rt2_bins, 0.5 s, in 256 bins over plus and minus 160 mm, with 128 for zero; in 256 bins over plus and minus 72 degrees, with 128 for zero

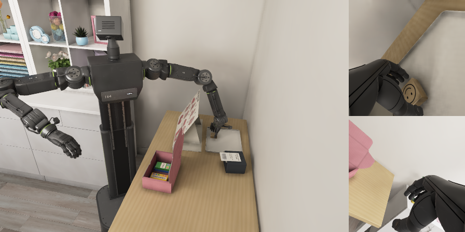R 462 -267 337, 24 23 -94, 66 67 33, 50, tips 13 8 104, 18 70 105, 4 71 105, -10 71 102, -23 72 91. L 156 635 29, -8 -13 -99, 86 -50 0, 60, tips 13 -3 104, 18 -75 105, 3 -76 105, -11 -76 102, -23 -75 92. Base. Camera 1341 -203 979, -79 35 -50, 39 92 3

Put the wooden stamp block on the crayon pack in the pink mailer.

0 128 128 128 128 128 128 99 128 128 128 128 128 128 128 128 128 128 128 128 128 128 128 128 128 125 128 128 128 84 128 124 128 128 131 128 128 131 128 128 131 128 128 133 129 128 128 128
